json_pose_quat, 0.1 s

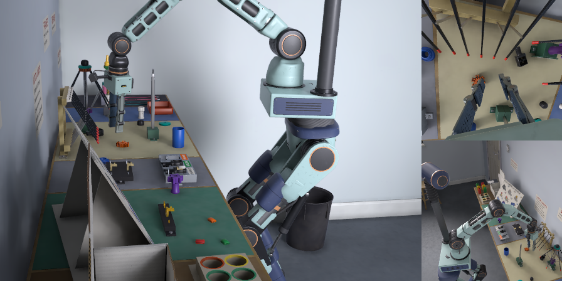R 614 76 812, 7 -11 -99, 52 -84 13, 42. Base. Camera 365 1881 1322, -4 -95 -30, -100 3 4
{"arm": {"position": [0.614, 0.076, 0.812], "rotation": [0.063, 0.960, 0.274, 0.018], "gripper": 0.042}, "base": [0.000, 0.000, 0.000]}

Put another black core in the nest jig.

{"arm": {"position": [0.647, 0.038, 0.812], "rotation": [0.073, 0.951, 0.300, 0.024]}}
